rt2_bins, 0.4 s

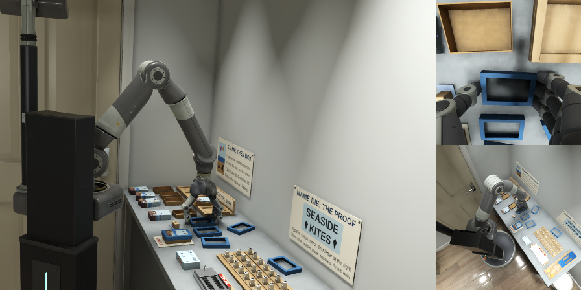R 397 -325 23, 1 -1 -100, 63 -78 1, 97, tips 0 -62 176, 30 59 178, 0 59 178, -30 59 178. Base. Camera -1189 -888 658, 94 30 -18, 32 -94 7

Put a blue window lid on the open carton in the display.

0 137 131 163 128 128 128 117 128 128 128 128 128 128 128 128 128 128 128 128 128 128 128
